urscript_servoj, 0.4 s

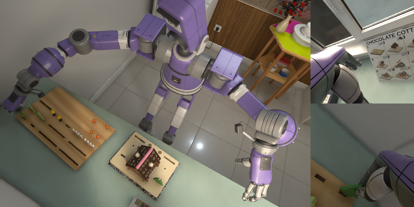R joints 100 63 -91 51 77 -37 3, 585 -599 87, -4 -24 -97, 98 -19 0, 0, tips 15 40 124, 17 51 125, 7 44 70, -10 40 62. L joints 100 69 -32 109 62 -114 50, 463 399 396, 0 0 -100, -86 -50 0, 96, tips 15 12 123, 21 -106 124, 4 -106 125, -13 -107 122. Torso joints 436. Base. Camera 802 145 1057, -55 -16 -82, -47 87 14
servoj([1.7483, 1.1051, -1.5895, 0.8929, 1.3476, -0.6509, 0.0575]) # right
rq_move(255) # right
set_thumb([0.015, 0.040, 0.124]) # right
set_index([0.017, 0.051, 0.125]) # right
set_middle([0.007, 0.044, 0.070]) # right
set_ring([-0.010, 0.040, 0.062]) # right
servoj([1.7490, 1.1985, -0.5536, 1.9097, 1.0840, -1.9956, 0.8710]) # left
rq_move(0) # left
set_thumb([0.015, 0.012, 0.123]) # left
set_index([0.021, -0.106, 0.124]) # left
set_middle([0.004, -0.106, 0.125]) # left
set_ring([-0.013, -0.107, 0.122]) # left
set_torso([0.436])
set_base([0.000, 0.000, 0.0000])

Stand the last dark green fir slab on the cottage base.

servoj([1.7546, 1.1132, -1.5925, 0.9162, 1.3305, -0.6585, 0.0802]) # right
set_thumb([0.016, 0.050, 0.121]) # right
set_index([0.018, 0.041, 0.122]) # right
set_middle([0.007, 0.044, 0.065]) # right
set_ring([-0.010, 0.041, 0.057]) # right
